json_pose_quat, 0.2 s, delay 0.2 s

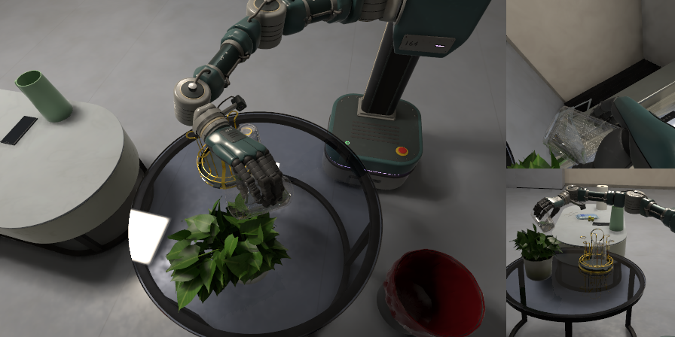R 726 -321 328, 57 37 -73, 20 80 57, 66, tips 15 4 124, 21 85 125, 4 86 125, -12 86 122, -28 89 108. Camera 971 -235 808, -51 -20 -83, -26 96 -7
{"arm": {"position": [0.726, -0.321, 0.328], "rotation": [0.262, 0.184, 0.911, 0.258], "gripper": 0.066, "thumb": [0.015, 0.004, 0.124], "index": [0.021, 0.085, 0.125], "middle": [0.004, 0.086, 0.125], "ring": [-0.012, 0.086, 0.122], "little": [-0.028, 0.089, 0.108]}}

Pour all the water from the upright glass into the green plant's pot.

{"arm": {"position": [0.726, -0.321, 0.329], "rotation": [0.262, 0.185, 0.911, 0.259], "gripper": 0.052, "thumb": [0.017, 0.049, 0.115], "index": [0.021, 0.063, 0.122], "middle": [0.005, 0.073, 0.123], "ring": [-0.012, 0.079, 0.121], "little": [-0.028, 0.087, 0.109]}}
